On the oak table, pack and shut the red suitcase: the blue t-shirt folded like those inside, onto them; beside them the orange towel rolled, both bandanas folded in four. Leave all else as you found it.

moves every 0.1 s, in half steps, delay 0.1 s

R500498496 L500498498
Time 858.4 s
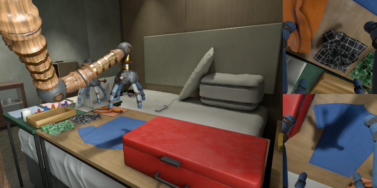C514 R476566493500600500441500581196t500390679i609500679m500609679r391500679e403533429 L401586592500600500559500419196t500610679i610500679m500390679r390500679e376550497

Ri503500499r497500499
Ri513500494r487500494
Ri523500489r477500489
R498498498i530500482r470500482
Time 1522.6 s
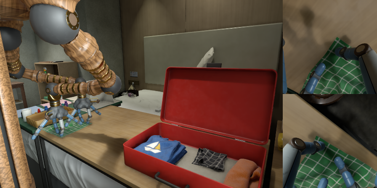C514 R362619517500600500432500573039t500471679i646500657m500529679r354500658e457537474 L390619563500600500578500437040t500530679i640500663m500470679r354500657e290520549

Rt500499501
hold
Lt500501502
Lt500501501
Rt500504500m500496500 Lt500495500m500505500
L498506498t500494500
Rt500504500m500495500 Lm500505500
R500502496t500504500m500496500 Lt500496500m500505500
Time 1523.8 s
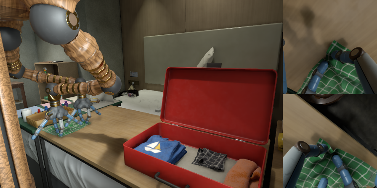C514 R362619517499600500432500573020t500481678i646500657m500520679r354500658e457537474 L390619563500600501578501437017t500517678i640500663m500481678r354500657e291521549

Rm500496500 Lt500497501m500504501
Rt500504501m500496501 Lt500496500m500504500
Rt500504501m500496501 Lt500496500m500505500
Rt500504500m500495500 Lt500496500m500504500
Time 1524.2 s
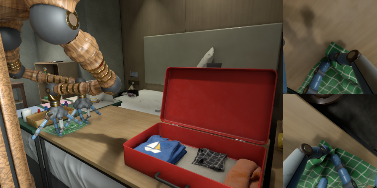C514 R362619517499600500432499573009t500487679i646500657m500515679r354500658e457537474 L389619563500600501578501437004t500512678i640500663m500488678r354500657e291520549

R500504496t500502499m500497499 Lt500497501m500504501
Rt500508496i497500503m500489494r502500502 Lt500497501m500504501
Rt500513493i493500506m500481489r506500505 Lt500499500m500501500
Rt500515491i493500506m500477486r509500508 Lt500492496i504500496m500510494r503500503
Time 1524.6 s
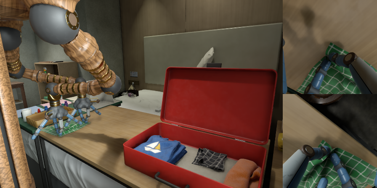C514 R362619517499600500432499573000t500491678i643500660m500510677r356500660e457538474 L389619563500600501578501437000t500510680i640500663m500490680r354500657e291520549

Ri492500506r508500506 L500506496t500487492i501500500m500518488r507500506
Ri492500506m500482489r508500506 L498504496t500484490i496500503m500523485r507500506
R500502498i492500506r508500506 Li494500505r508500506
Ri492500505r508500505 Li492500506r508500506
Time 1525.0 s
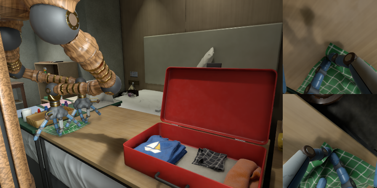C514 R362619517499600500432500573000t500491677i634500667m500510677r367500668e457537474 L389619563500600501577501437000t500509679i636500666m500490679r361500664e291520549

Ri492500505r508500505 Li492500506r508500506
Ri492500505 Lr508500505
R500504496i492500505r506500503 Li497500502r508500505
Ri493500503 Li499500500r508500505
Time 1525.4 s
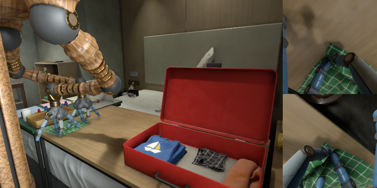C514 R362620517499600500432500573000t500491677i624500674m500510677r375500673e457537474 L389619563500600501577501437000t500509679i629500671m500490679r372500671e291520549

Ri496500502r505500502 L500506496r508500505
Ri497500501r505500502 Lr506500503
Ri496500502r505500502 L498504496r503500501
Rr504500502 Lr502500501
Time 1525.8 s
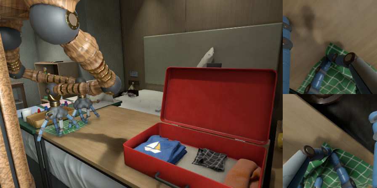C514 R362620517499600500432500573000t500491677i618500676m500510677r382500676e457537474 L389619563499600501578501437000t500509679i623500675m500490679r380500675e291520549

R500502498 Lr503500501
hold
Lr503500501
R500504496 Lr502500501
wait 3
L500506496
R500502498
L498504496
hold
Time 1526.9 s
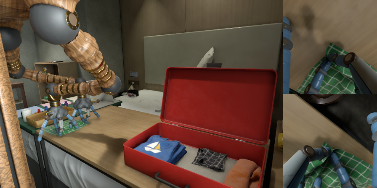C514 R362620517499600500432500573000t500491677i616500677m500510677r384500677e457538474 L389619563500600501578501437000t500509679i623500675m500490679r384500677e291520549

hold
R502496496 L500496496
R502486496 L502486496
R506470496 L506470496
R510458494 L510456494500500498500
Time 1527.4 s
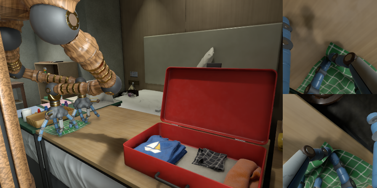C514 R362618517499600500432499573000t500491677i616500677m500510677r384500677e458537474 L390617563500600500578501437000t500509679i623500675m500490679r384500677e291520550

R514452493 L516450493e507480512
R516450493500500498500 L522448491498500500500e515478519
R520450491 L526448491e521482521
R524452491498502500500 L531452489500502500500e521486519
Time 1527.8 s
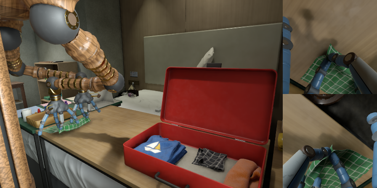C514 R365607515500600501432499573000t500491677i616500677m500510677r384500677e463533475 L394606562500600500578500437000t500509679i623500675m500490679r384500677e293515553

R529452489498504500500 L533454487500504500500e529488519
R531456487 L537454484e533486522
R535460486500502498500 L539458482500502500500
R537460486 L541460482500502500500
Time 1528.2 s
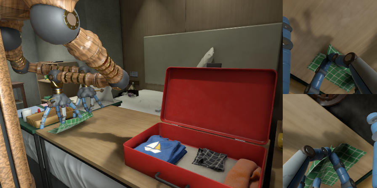C514 R372597514500600500433500575000t500491677i616500677m500510677r384500677e470531475 L401596559500600500576500435000t500509679i623500675m500490679r384500677e299512557

R537460486500502500500e534484496 L541462484500502500500
R539462486498504500500e536484494 L543464482500502500500
R539464484e534488492 L545464482500504500500
R541466484e535490490 L545466482
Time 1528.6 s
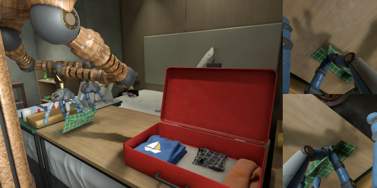C514 R380589511500600500435499576000t500491677i616500677m500510677r384500677e478528473 L411588556500600500575500434000t500509679i623500675m500490679r384500677e308510562

R543466484500502498500e537486490 L545468480500502500500
R543468484e542470496 L545468480
R543470482498502500500e546456498 L547468480500502500500
R543470482498502500500e544464492 L549470480
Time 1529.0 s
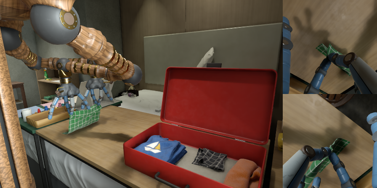C514 R390582508500600501436499577000t500491678i616500677m500510677r384500677e488522471 L421581552500600500574500433000t500509679i623500675m500490679r384500677e319508566

R545470482500502500500e541480484 L549472480500502500500
R545472482500502500500e541484482 L547474480
R545474480498502500500e543468486 L549474478500502500500
R545476480498502500500e547452488 L549474480
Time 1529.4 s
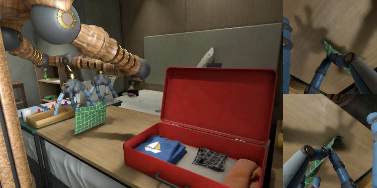C514 R400575504499600501437499578000t500491678i616500677m500510677r384500677e498517467 L432576549500600499573500432000t500509679i623500675m500490679r384500677e331506569

R547476482e547460482 L549476480500502500500
R549478480500502500500 L551478478
R549478478 L551480476502502498500
R549480478498502498500 L551480476502504498500e556488503
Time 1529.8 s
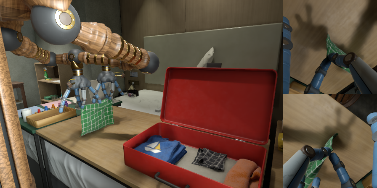C514 R410571501499600501438499579000t500491678i616500677m500510677r384500677e508511462 L443571545500600499572500431000t500509679i623500675m500490679r384500677e344504570

R549484480498504498500 L551482478e560486501
R549488478 L551486476500502500500e558492499
R549490478 L553490474e562498495
R551490478500502500500 L555490476500502498500e562496493
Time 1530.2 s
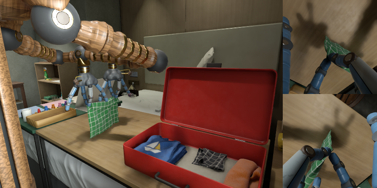C514 R421567496500600500440500580000t500491678i616500677m500510677r384500677e516509454 L454568540500600500571500429000t500509679i623500675m500490679r384500677e357502570

R551492478 L553492476e558494493
R549492476 L551492474500502500500
R549492476498502498500 L551492474500502500500
R551494476 L553492474500502498500
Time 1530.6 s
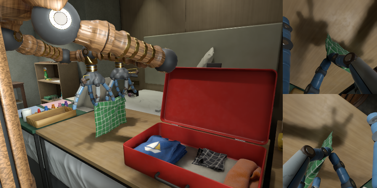C514 R432566492500600500440499580000t500491678i616500677m500510677r384500677e525509443 L466566535500600499570500429000t500509679i623500675m500490679r384500677e369501568

R551496478500502500500 L551494474
R549494478e535490446 L551494476502502498500e557492485
R543496478500502500500 L547496478e553490484
R539498480 L539496480500502500500e547494484
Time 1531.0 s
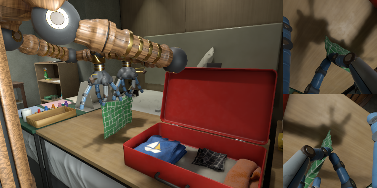C514 R444565488500600501442499581000t500491678i616500677m500510677r384500677e532507432 L478565531500600500569500428000t500509679i623500675m500490679r384500677e381499565

R529498485498502498500 L529498483
R518498491 L519498489
L508500494
R500498498
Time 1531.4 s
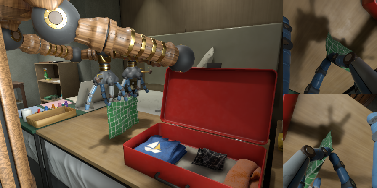C514 R450565485500600500443500582000t500491678i616500677m500510677r384500677e534506427 L484565528500600500569500427000t500509679i623500675m500490679r384500677e386499563

hold
hold
hold
hold
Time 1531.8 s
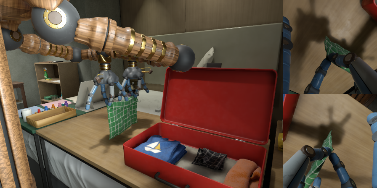C514 R450565485500600500442500582000t500491678i616500677m500510677r384500677e534506427 L484565528500600500568500427000t500509679i623500675m500490679r384500677e386499563

hold
R496500500
hold
hold
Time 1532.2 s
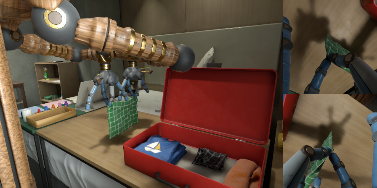C514 R450565485500600500443501582000t500491678i616500677m500510677r384500677e534506428 L484565528500600500568500427000t500509679i623500675m500490679r384500677e386499563

hold
hold
hold
hold
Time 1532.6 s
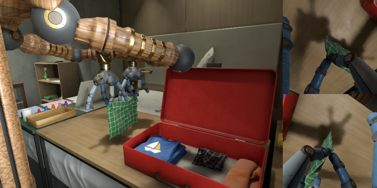C514 R450565485500600500443501582000t500491678i616500677m500510677r384500677e534506428 L484565528500600500568500427000t500509679i623500675m500490679r384500677e386499563

hold
hold
hold
hold
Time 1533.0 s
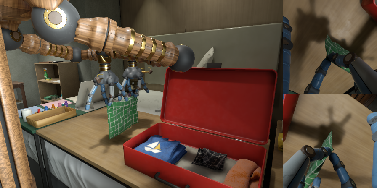C514 R450565485500600500443500582000t500491678i616500677m500510677r384500677e534506428 L484565528500600500568500427000t500509679i623500675m500490679r384500677e386499563

hold
hold
hold
hold
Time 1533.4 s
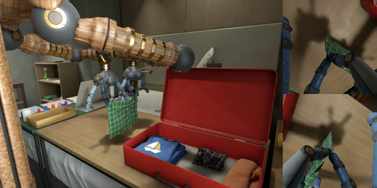C514 R450565485500600500443500582000t500491678i616500677m500510677r384500677e534506428 L484565528500600500568500427000t500509679i623500675m500490679r384500677e386499563

hold
hold
hold
hold
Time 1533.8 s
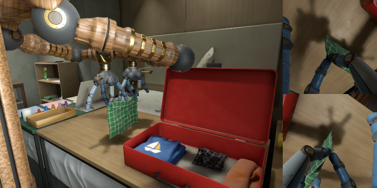C514 R450565485500600500443500582000t500491678i616500677m500510677r384500677e534506428 L484565528500600500568500427000t500509679i623500675m500490679r384500677e386499563

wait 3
R496502502 L494502502
R490506506 L490506506
R484512509502500500500 L485512511
R479518513 L479516515
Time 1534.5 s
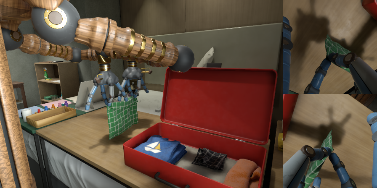C514 R448566486500600500442500582000t500491678i616500677m500510677r384500677e533508429 L483566528500600500568500427000t500509679i623500675m500490679r384500677e384500563

R477522517 L475520517
R473522519 L473520519e476508507
R473520521 L473520521502502500500e476506507
R471518521 L471518523e472508507
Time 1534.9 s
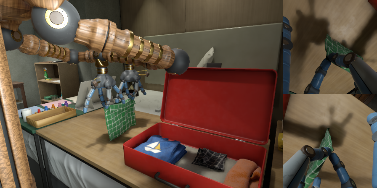C514 R443571490500600500442500582000t500491678i616500677m500510677r384500677e529511435 L478571533500600500568500427000t500509679i623500675m500490679r384500677e378502565

R471516521502502502500 L469516521e470510507
R469514521 L469514523e470510507
R469514523 L469514523e470508507
R469512523 L469512523
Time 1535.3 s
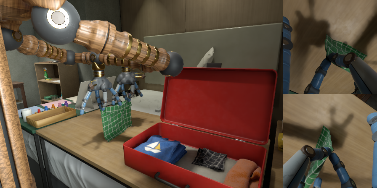C514 R437575495499600500443499582000t500491678i616500677m500510677r384500677e524513441 L472575538500600500568500427000t500509679i623500675m500490679r384500677e370504567

R469512523 L469512523
R469512523 L469512523
R469512523 L469510523
R471512521e477498529 L471510521
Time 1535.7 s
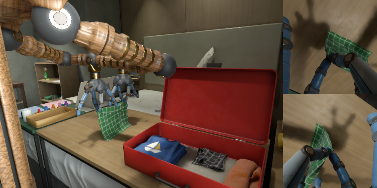C514 R430578501500600500443499582000t500491678i616500677m500510677r384500677e518515448 L465578544500600500568500426000t500509679i623500675m500490679r384500677e362506568

R471514521e477500527 L471514521
R471514521 L471516521
R471518519 L471518521e472502503
R475520519 L473520521
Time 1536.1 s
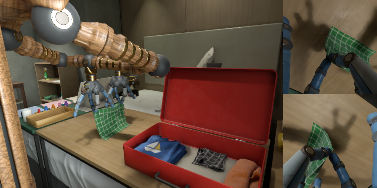C514 R424581506500600500443499582000t500491678i616500677m500510677r384500677e513516454 L458581549500600500568500426000t500509679i623500675m500490679r384500677e355507569

R475522519 L475522519
R475522517 L475524517
R475524517 L475522517
R475524517 L475522517
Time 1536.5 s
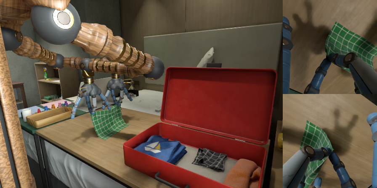C514 R418586511500600500443500582000t500491678i616500677m500510677r384500677e507519458 L453587553500600500568500426000t500509679i623500675m500490679r384500677e349510568

R477524517 L477524517
R477524517 L477526517e482508497
R475526517 L475526517e478504499
R475526517 L475524517
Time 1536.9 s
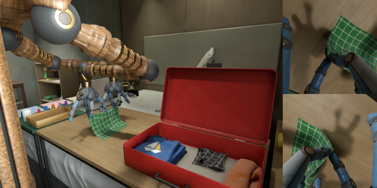C514 R413592515500600500443500582000t500491678i616500677m500510677r384500677e501521462 L447592558500600500568500426000t500509679i623500675m500490679r384500677e343511568

R477524515 L475524517
R477524515e477504515 L477524515
R479524515 L479522513
R481520513 L483520511
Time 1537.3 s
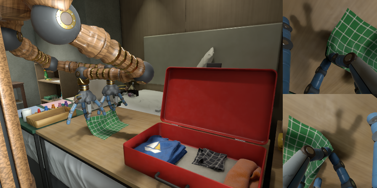C514 R407598519500600500443500582000t500491678i616500677m500510677r384500677e496523465 L442598562500600500568500426000t500509679i623500675m500490679r384500677e338514567

R488514507 L488514509
R492508504 L490508506
R496504500 L496504502
R498500498
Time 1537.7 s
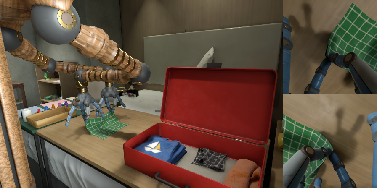C514 R405601522500600501443499582000t500491678i616500677m500510677r384500677e493524466 L439602564500600500568500426000t500509679i623500675m500490679r384500677e336515566

L500498496
hold
hold
hold
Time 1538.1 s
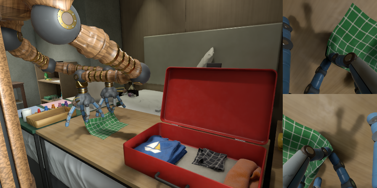C514 R405601521499600501443499582000t500491678i616500677m500510677r384500677e493524466 L439602564500600500568500426000t500509679i623500675m500490679r384500677e336515566

R500498496
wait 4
R504498494 L504498496
R508498490 L508496492
R515498487 L513496489
R519498485498498500500 L517494487
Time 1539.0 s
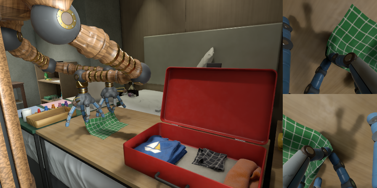C514 R406601520499600501443499582000t500491678i616500677m500510677r384500677e495525465 L440601564500600500568500426000t500509679i623500675m500490679r384500677e338515566

R523498483 L521496483e526500501
R525496479 L523496481e528498501
R525496479500500498500 L523496481498498500500e528500501
R527498481 L523496481
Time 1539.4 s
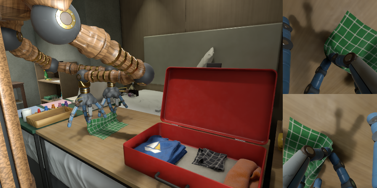C514 R411601517500600500442500582000t500491678i616500677m500510677r384500677e500524461 L445601560500600500568500427000t500509679i623500675m500490679r384500677e343515566

R525500479 L523498481
R525500479498498500500 L521500481
R525500479e523494483 L523502481502498500500
R525502479500498500500e523492483 L523502481502496500500
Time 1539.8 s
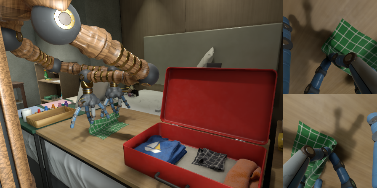C514 R417601513500600500442500581000t500491678i616500677m500510677r384500677e505524457 L450601557500600499569500427000t500509679i623500675m500490679r384500677e348516566

R525502479500496500500 L523502483
R525504481 L523504481500498500500
R525504481500498500500 L521504481
R525504481500498500500 L521504481500498500500
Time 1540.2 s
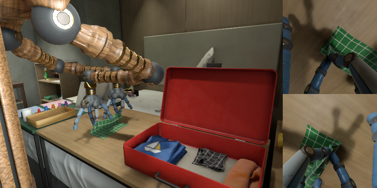C514 R422602509500600500440500580000t500491678i616500677m500510677r384500677e510524452 L455602553500600500570500429000t500509679i623500675m500490679r384500677e353518565

R525506481500496500500 L521504481
R525508479 L521506481500498498500e526502495
R525506479500498498500 L523506481500498498500
R523506481 L523504481500498500500
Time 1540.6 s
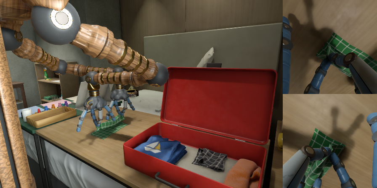C514 R428604505500600500438500579000t500491678i616500677m500510677r384500677e514524447 L460604550500600500571500430000t500509679i623500675m500490679r384500677e358519564

R523506481500498500500 L523506481500498500500
R523506481500496500500 L523506481
R525506481 L521506481
R523506481498498500500 L521508481502498500500
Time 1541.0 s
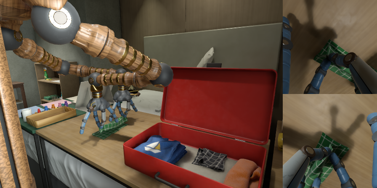C514 R433605502500600500436500577000t500491678i616500677m500510677r384500677e518524442 L465605546500600499572500431000t500509679i623500675m500490679r384500677e364520562

R525508481500498500500e519494479 L517510485
R523510481500498500500 L515510487e520502495
R521510483500498500500 L508514492
R517512485500498500500 L502518496
